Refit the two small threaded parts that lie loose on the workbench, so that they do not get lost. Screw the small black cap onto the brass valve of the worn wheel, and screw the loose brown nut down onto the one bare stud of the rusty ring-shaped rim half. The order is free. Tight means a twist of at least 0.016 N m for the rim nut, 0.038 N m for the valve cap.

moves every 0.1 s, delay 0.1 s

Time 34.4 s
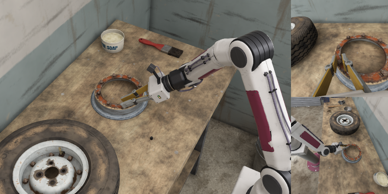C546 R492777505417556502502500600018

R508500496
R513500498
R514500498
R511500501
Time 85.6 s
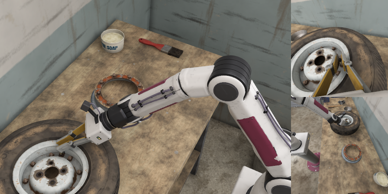C546 R443764443418557489487500599015

R500500505500478500500
R503500508500474500500
R502500509500478500500
R496501505
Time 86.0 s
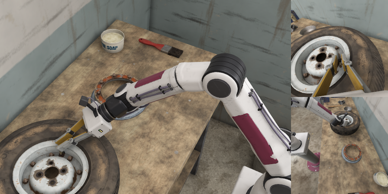C546 R443764444424557469462500593015

R490501500
R486500496
R486500492500501500500
R490501489
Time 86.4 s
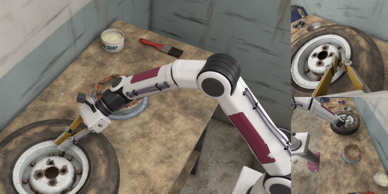C546 R440764444426557465457500590016

R501501492
R509500495
R510499502
R508501506
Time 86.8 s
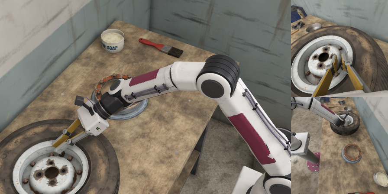C546 R441764442425557466458500591016

R505502506
R504502504500500499485
R501500502
hold
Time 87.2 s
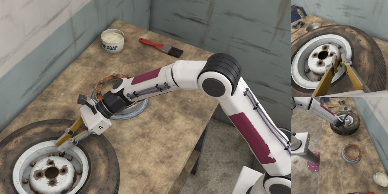C546 R442764444425557466458500591015

hold
hold
hold
hold
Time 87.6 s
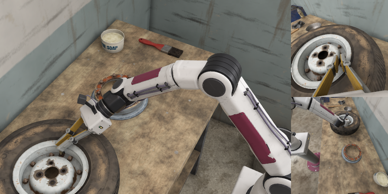C546 R442764444426557466458500591009

hold
R499500500500501500500
R499500500500506500500
R499500499500511501500
R499500499500515501500
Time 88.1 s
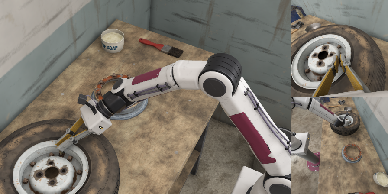C546 R442764444424557469462500593009

R499500499500517500500
R499500499500518500500
R499500499499518500500
R499500499499514500500
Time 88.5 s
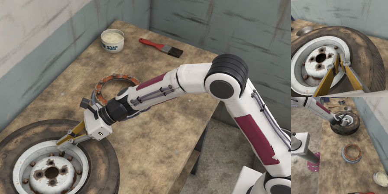C546 R443764443419557484480499598009

R498500499499509500500
hold
R498500500
hold
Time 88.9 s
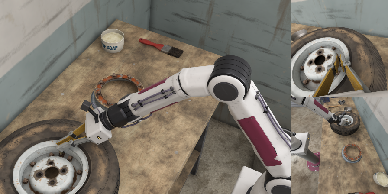C546 R443764443419557490488500599008

hold
R500500500500500500500
hold
hold
hold
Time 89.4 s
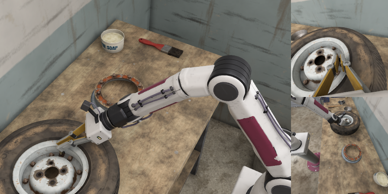C546 R443764443419557490487500599008

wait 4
R500500500500500500510
R500500500500500500507
hold
hold
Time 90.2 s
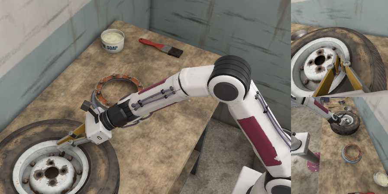C546 R443764443419557490487500599008

hold
hold
hold
hold
R502491500
